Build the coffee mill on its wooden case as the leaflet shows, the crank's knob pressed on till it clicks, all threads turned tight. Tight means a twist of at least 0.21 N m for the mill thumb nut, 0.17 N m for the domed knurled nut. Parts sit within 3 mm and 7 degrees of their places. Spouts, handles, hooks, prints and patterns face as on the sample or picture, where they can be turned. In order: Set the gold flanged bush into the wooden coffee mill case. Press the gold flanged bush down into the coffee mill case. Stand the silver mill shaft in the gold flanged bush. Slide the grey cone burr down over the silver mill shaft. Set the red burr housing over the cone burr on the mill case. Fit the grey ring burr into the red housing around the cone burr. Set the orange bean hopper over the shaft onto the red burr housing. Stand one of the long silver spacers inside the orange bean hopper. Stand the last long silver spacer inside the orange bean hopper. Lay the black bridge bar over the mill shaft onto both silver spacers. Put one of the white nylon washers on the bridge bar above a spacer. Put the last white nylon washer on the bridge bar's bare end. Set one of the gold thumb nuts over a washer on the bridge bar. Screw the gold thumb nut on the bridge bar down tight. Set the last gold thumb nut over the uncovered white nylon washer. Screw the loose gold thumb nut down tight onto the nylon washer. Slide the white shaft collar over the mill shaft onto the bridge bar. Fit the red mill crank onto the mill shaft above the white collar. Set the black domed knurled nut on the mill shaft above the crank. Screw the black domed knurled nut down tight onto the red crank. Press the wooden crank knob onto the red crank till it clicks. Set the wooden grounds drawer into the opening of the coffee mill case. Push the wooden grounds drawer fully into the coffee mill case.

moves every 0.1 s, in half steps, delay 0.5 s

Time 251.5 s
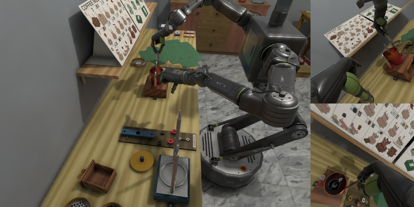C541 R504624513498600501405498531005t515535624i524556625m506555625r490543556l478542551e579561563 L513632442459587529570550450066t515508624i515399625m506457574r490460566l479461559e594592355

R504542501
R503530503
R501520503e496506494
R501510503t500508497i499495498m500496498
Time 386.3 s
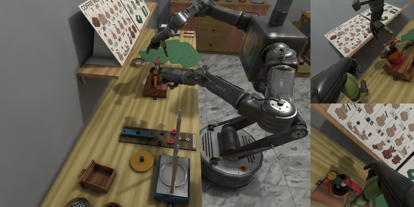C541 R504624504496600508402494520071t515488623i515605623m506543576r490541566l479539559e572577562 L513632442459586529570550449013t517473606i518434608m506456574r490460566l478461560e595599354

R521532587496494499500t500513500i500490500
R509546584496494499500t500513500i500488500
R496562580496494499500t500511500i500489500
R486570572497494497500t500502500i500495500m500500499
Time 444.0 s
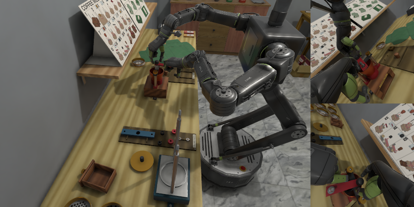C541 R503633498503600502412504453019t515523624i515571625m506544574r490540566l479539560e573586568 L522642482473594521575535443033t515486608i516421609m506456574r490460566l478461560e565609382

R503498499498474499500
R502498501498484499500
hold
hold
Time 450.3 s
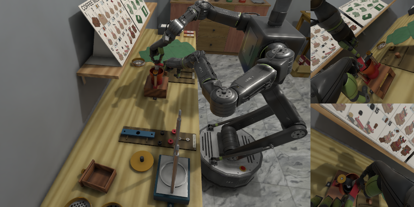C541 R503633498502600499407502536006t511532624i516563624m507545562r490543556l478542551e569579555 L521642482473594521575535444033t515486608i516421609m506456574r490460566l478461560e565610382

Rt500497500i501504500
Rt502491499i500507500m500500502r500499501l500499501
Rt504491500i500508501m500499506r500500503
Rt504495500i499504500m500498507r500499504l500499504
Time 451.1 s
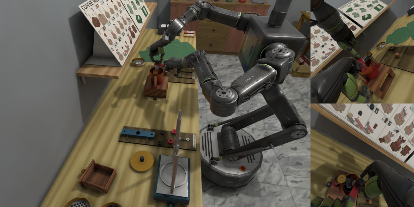C541 R503632498503600499407503536017t511525624i516569625m507545564r490543556l478541551e569579555 L522642482473594521575535444033t515486608i515421610m506456574r490460566l478461560e565610382

R503460503r500500502l500500502 L493448461502500505500
R502470501 L490450441504498508500
R502484501 L487468420505496508500
L483482408507498509500
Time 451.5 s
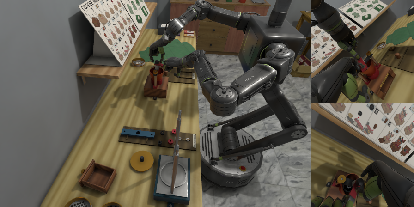C541 R503631498503600499407503536019t514523624i515571625m507543573r490541564l478539557e569578554 L521641482473594521575535444033t515486608i516421610m506456574r490460566l478461560e565609382

L481490401507498509500
L482490404507498509500e578480439
L484494411507498509500e574480449
L487500427505498508500
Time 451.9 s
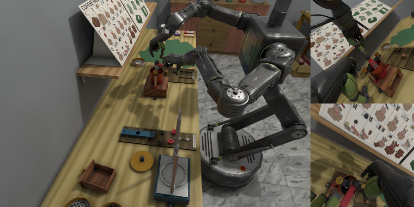C541 R503624498503600499407503536018t514523624i515570625m507543573r490541566l478539559e570575554 L519631472469592523574539445033t515486608i516421610m506456574r490460566l478461560e569604375

L493518457502498505500
L497524484
hold
L502502501500500500500
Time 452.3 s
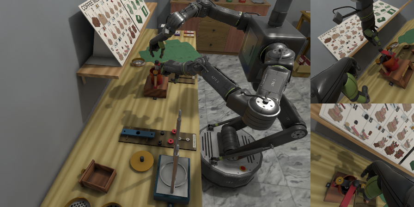C541 R503624498503600499407503536018t514523624i515570625m507543573r490541566l478539559e570575554 L515629450462588527572547449033t515486608i516421610m506456574r490460566l478461560e586601359

hold
hold
Ri500501501m500500501
Rt500494502i501508502m499501508
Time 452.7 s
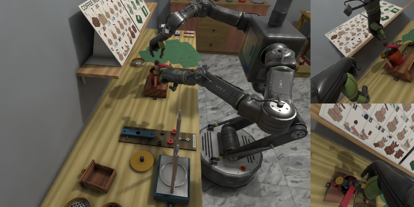C541 R503624498503600499407503536018t514523624i515570625m507543573r490541566l478539559e570575554 L513632441459587529571550450033t515486608i516421610m506456574r490460566l478461560e595600354

Rt500482502i503520502m498507528
Rt501472500i506528499m498533545
Rt501472497i506523497m500553539
Ri506515497m500551521
Rm502531504
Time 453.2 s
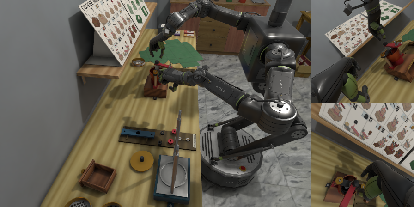C541 R503624498503600499407503536019t514523624i515571625m507543574r490541566l478539559e570575554 L513633441459586529571550451033t515486608i516421610m506456574r490460566l478461560e595600354

Rm501514500
hold
hold
R510504519t500515501i500491501m501490499
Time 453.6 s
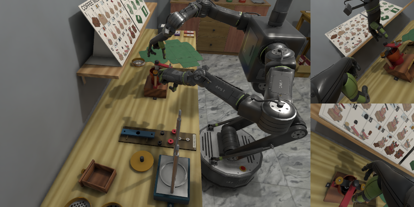C541 R503624498503600499407503536075t515496625i521599626m504574621r490541566l478539559e570575554 L513633441459587529571550451033t515486608i516421610m506456574r490460566l478461560e595600354

R517512540499500502500t500517501i500488501m500488499e511500538
R524522562499502502500t500515501i500487500m500488500
R532526576501502503500t500514500i500489500m500487501
R536530582t500515500i500488500m500487500
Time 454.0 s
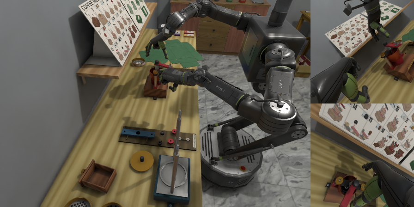C541 R503624498503600499407503536096t515488623i524606624m506606625r490541566l478539559e570575554 L513633441459586529571550451033t515486608i516421610m506456574r490460566l478461560e595600354

R535532583499502502500t500507500i500488500m500488500e535516573
R533534585t500504500i500489500m500489500e540514570
R533536583502502501500t500502500i500495500m500495500e542516565 L502498501
R533546578i500496500m500496500e544524561
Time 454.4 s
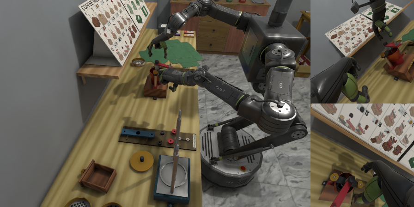C541 R506627505502600499407502537075t515504624i524593625m506595625r490541566l478539559e572576562 L513633441459586529571550451033t515486608i516421610m506456574r490460566l478461560e595600354

R529558571501500503500t500499500i500499500m500499500e542528554
R522570555t500507499i499495499m500495499r500500499l501500499
R519580541t500502500i500499500m500499500r500499500l501500500
R512582526500502500500t500507499i500496499m500497499r500500499
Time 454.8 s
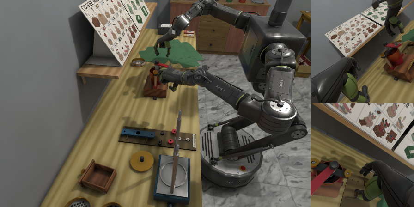C541 R513635524501600499407501538047t515516624i524578625m506579625r490541566l478539559e581579579 L513632441459586529571550450033t515486608i516421610m506456574r490460566l478461560e595600354

R506576513t500498500i500502500m500501500r500500501
R502562505
R502540501m500502501e492514493
R502518501e497506497
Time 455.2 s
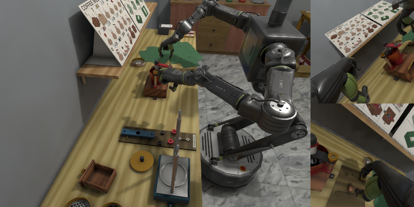C541 R519648539499600500408500538041t515518624i524574625m506574625r490541566l479539559e589585591 L513632441459586529571550451033t515486608i516421610m506456574r490460566l478461560e595600354

Re497502497
hold
hold
R501518503
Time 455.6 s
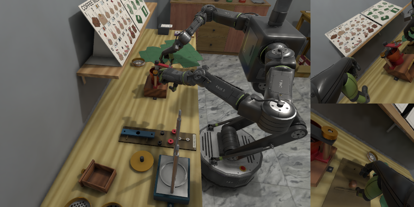C541 R520665542500600499408500539038t515520624i523574625m506574625r490540566l479539559e590594592 L513633441459587529571550451033t515486608i516421610m506456574r490460566l478461560e595600354

R499536504
R501542503
R501534503502500501500
R502520501
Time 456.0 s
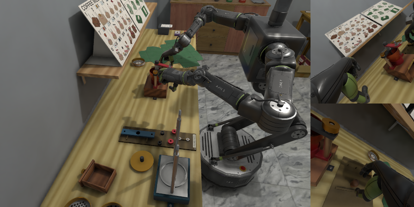C541 R521667542500600500408500539040t515519624i523575625m506575625r490540566l479539559e590595592 L513632441459586529571550450033t515486608i516421610m506456574r490460566l478461560e595600354

R502506501500500500500
hold
Rt500505501i500496501m500495500
hold
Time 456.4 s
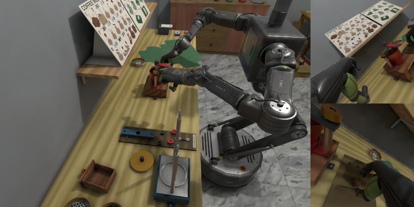C541 R520674543500600500408500539040t515519624i523575625m506575625r490540566l479539559e589598591 L513633441459587529571550451033t515486608i516421610m506456574r490460566l478461560e595600354

Rt500505500i500495500m500495500
Rt500505500i500494500m500495500
Rt500505500i500494500m500495500
Rt500504500i500494500m500494500
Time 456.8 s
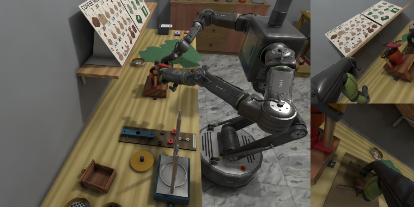C541 R520677543500600500408500539040t515519624i523575625m506575625r490540566l479539559e589600590 L513632441459586529571550450033t515486608i516421610m506456574r490460566l478461560e595600354

Rt500505500i500494500m500494500
Rt500502499i500498499m500499499
Rt500509497i500497498m500498498r500500499l500500499
Rt501515495i499494497m500495497r500500497l500500497
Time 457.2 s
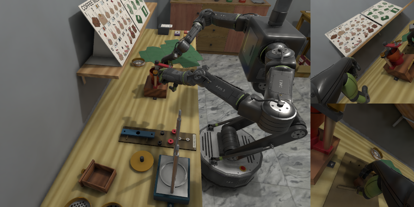C541 R520677543500600500408500539026t515526625i523568626m506567626r490540566l479539559e589600590 L513632441459587529571550451033t515486608i516421610m506456574r490460566l478461560e595600354

Rt501518495i499491498m500492497
Rr500500497l501500497
Rr500500497
Rt502516495i498491497r500500497l500500498
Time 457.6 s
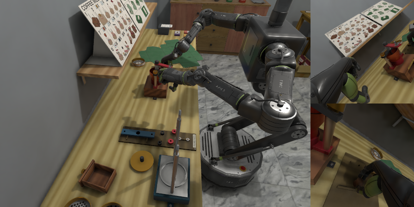C541 R520676543500600500408500539022t515527625i524564626m506564625r490540566l479539559e589600590 L513632441459587529571550451033t515486608i516421610m506456574r490460566l478461560e595600354

Rr500500497l500500498
hold
Rr500501497l500501498
hold
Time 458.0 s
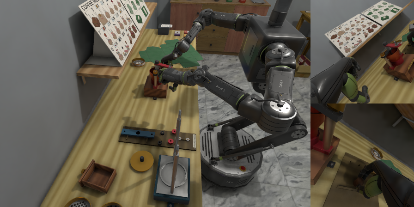C541 R520676543500600500408500539019t515530624i524564626m506564625r490540563l479539556e589600590 L513632441459587529571550451033t515486608i516421610m506456574r490460566l478461560e595600354

R502500501
Rr499501498l500501499
hold
hold
